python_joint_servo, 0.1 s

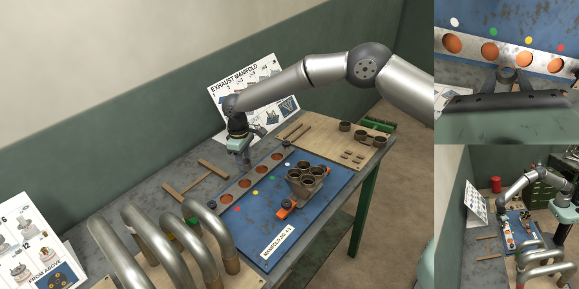R joints -8 55 17 63 -15 66 6, 669 188 65, -5 0 -100, -31 95 1, 44. Torso joints 535. Base. Camera 133 662 675, 67 -47 -58, -66 -74 -16
arm.servo_j([-0.134, 0.968, 0.303, 1.101, -0.256, 1.159, 0.111])
arm.gripper.move(0.044)
torso.move(0.535)
base.move(0.000, 0.000, 0.000)

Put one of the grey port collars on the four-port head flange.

arm.servo_j([-0.201, 0.988, 0.324, 1.062, -0.258, 1.192, 0.095])
arm.gripper.move(0.034)
